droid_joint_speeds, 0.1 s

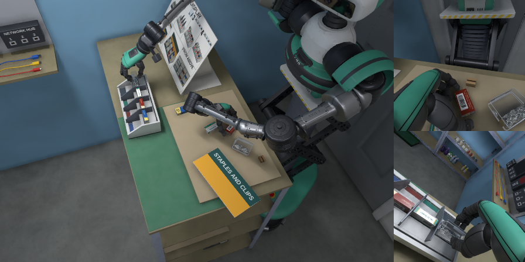R joints 108 41 -120 74 78 -46 43, 658 -276 969, -3 -7 -100, 100 -4 -3, 19, tips 15 30 124, 23 64 125, 6 64 125, -10 43 56, -22 42 51. L joints 75 11 -90 67 113 -105 -77, 357 26 888, -27 42 -86, 83 55 1, 44, tips 15 -6 124, 15 -87 125, 6 -44 74, -10 -40 66, -21 -39 59. Torso joints 293. Base. Camera 756 674 1926, -21 -53 -82, -94 34 3

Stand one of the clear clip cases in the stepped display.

[0.01, 0.00, 0.00, 0.01, -0.01, 0.00, 0.01, 0.82, -0.005, -0.037, 0.006, 0.001, 0.025, 0.005, 0.000, 0.020, 0.005, 0.000, 0.000, 0.000, 0.000, 0.000, 0.000, 0.00, 0.00, 0.00, 0.01, 0.00, 0.01, 0.00, 0.61, 0.000, 0.000, 0.000, 0.000, 0.000, 0.000, 0.000, 0.000, 0.000, 0.000, 0.000, 0.000, 0.000, 0.000, 0.000, 0.000, 0.000, 0.000, 0.00]
